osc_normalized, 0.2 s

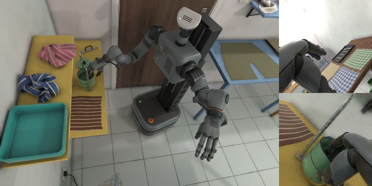R 585 -147 81, 28 -2 -96, 96 0 28, 27, tips 17 26 123, 26 72 124, 6 67 124, -14 68 121. L 357 579 344, 36 35 -86, -61 -61 -50, 96, tips 17 13 122, 29 -106 123, 6 -107 125, -18 -107 121. Base. Camera 768 619 1026, -36 -45 -82, -88 45 14

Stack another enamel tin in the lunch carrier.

[0.000, 0.000, 0.000, 0.000, 0.000, 0.000, 0.22, 0.000, 0.000, 0.000, 0.002, -0.007, 0.000, 0.000, 0.007, 0.000, -0.002, 0.006, 0.000, 0.000, 0.000, 0.000, 0.000, 0.000, 0.000, -1.00, 0.000, 0.000, 0.000, 0.000, 0.000, 0.000, 0.000, 0.000, 0.000, 0.000, 0.000, 0.000, 0.000, 0.000, 0.000]
